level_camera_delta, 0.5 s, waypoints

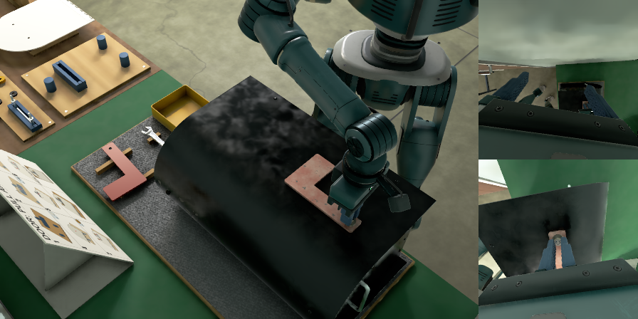R 202 820 559, 0 100 0, -67 0 -74, 12. L 426 506 512, 27 94 -19, -87 15 -47, 110. Base. Camera 1106, 0 77 64, 100 0 0

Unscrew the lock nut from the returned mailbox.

R502500498499366499488 L500500499
